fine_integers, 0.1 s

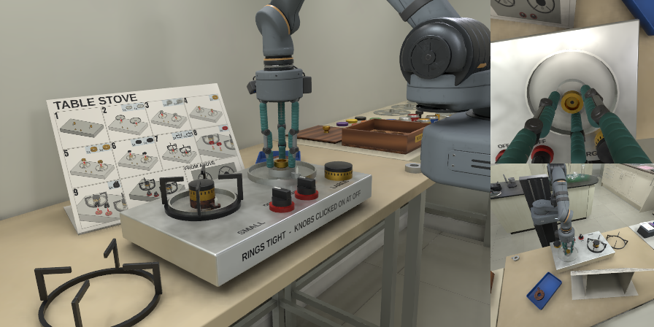R 483 108 106, 0 0 -100, 57 -82 0, 39. Camera -94 811 356, 68 -69 -27, -72 -69 -5
48320,10827,10617,29974,9347,5,3946

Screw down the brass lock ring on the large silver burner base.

48294,10842,10627,26894,16205,12,3947
